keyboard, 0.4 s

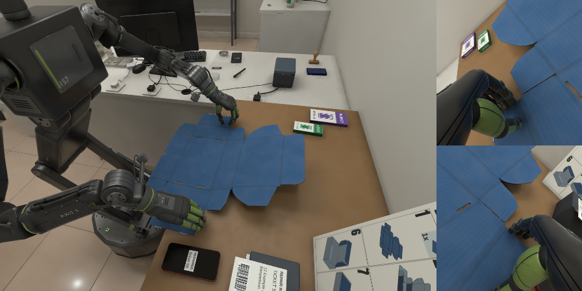R -139 595 293, 2 100 6, 100 -1 -5, 96, tips 14 -14 122, 21 101 125, 3 108 125, -12 107 122, -28 104 102. L 6 589 707, 5 100 -3, -97 5 24, 19, tips 17 -26 126, 21 -60 125, 4 -60 125, -12 -60 122, -28 -62 109. Base. Camera 609, -4 72 69, 100 6 0

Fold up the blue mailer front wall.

R> w2 e1 x9 thumb 1 1 1 index -1 -3 1 middle 1 -1 0 L> d5 w2 i1 e1 x14 thumb -1 -5 -2
